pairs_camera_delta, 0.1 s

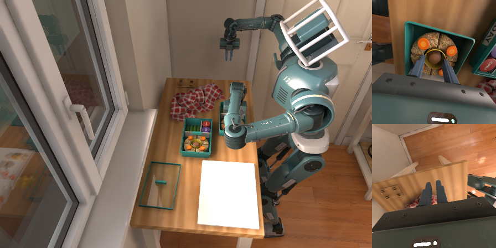R 251 -387 1746, 3 71 70, 99 5 -10, 13. L 242 -15 1518, 2 72 70, -100 -5 8, 42. Base. Camera 1099, -3 -72 -70

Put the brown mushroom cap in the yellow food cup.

R: position x=+0 y=+0 z=+0 | L: position x=+0 y=+0 z=+0 grip=+1
